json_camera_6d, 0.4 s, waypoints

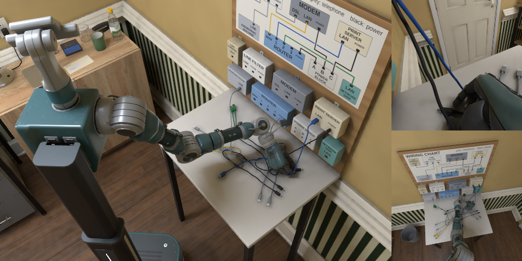R 398 154 1449, 74 49 46, -12 77 -63, 10, tips 15 29 124, 15 64 125, 6 44 74, -10 40 66, -21 39 60. Base. Camera 1248, -8 -64 -76
{"arm": {"position": [0.398, 0.154, 1.449], "rotation": [0.662, -0.415, -0.625, -0.116, 0.767, -0.631], "gripper": 0.010, "thumb": [0.015, 0.029, 0.124], "index": [0.015, 0.064, 0.125], "middle": [0.006, 0.044, 0.074], "ring": [-0.010, 0.040, 0.066], "little": [-0.021, 0.039, 0.060]}, "base": [0.000, 0.000, 0.000]}

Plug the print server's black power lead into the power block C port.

{"arm": {"position": [0.398, 0.158, 1.453], "rotation": [0.663, -0.413, -0.624, -0.114, 0.768, -0.630], "gripper": 0.010, "thumb": [0.015, 0.030, 0.124], "index": [0.015, 0.064, 0.125], "middle": [0.006, 0.043, 0.075], "ring": [-0.010, 0.040, 0.066], "little": [-0.021, 0.039, 0.060]}, "base": [0.000, 0.000, 0.000]}
